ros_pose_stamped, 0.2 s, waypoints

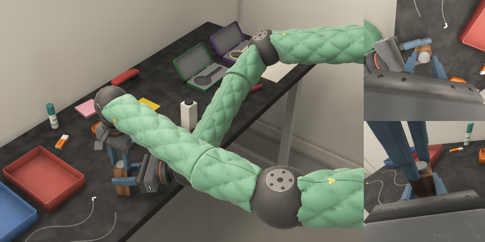R 940 -282 62, 95 -23 -21, -24 -97 0, 40. L 928 -280 114, 0 0 -100, 78 -63 0, 37. Camera 823 631 986, -6 -77 -63, -99 10 -3
right_pose: {position: {x: 0.9401, y: -0.2822, z: 0.0622}, orientation: {x: 0.773, y: -0.094, z: 0.623, w: 0.076}}
right_gripper: {position: 0.0398}
left_pose: {position: {x: 0.9285, y: -0.2802, z: 0.1139}, orientation: {x: -0.902, y: -0.431, z: -0.001, w: 0.000}}
left_gripper: {position: 0.0367}

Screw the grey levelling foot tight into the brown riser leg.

right_pose: {position: {x: 0.9401, y: -0.2822, z: 0.0622}, orientation: {x: 0.772, y: -0.094, z: 0.624, w: 0.076}}
right_gripper: {position: 0.0297}
left_pose: {position: {x: 0.9286, y: -0.2799, z: 0.1137}, orientation: {x: -0.771, y: -0.637, z: -0.001, w: 0.001}}
